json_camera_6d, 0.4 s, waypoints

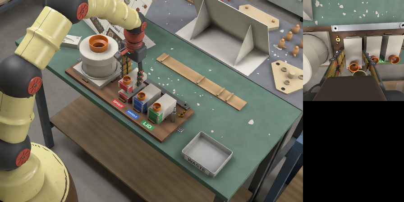R -75 -94 1713, -5 66 75, 75 52 -40, 55. Camera 1316, 6 -66 -75
{"arm": {"position": [-0.075, -0.094, 1.713], "rotation": [0.653, -0.543, 0.527, 0.755, 0.518, -0.402], "gripper": 0.055}}

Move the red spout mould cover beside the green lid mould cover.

{"arm": {"position": [-0.024, -0.096, 1.679], "rotation": [0.654, -0.541, 0.530, 0.755, 0.518, -0.402], "gripper": 0.045}}
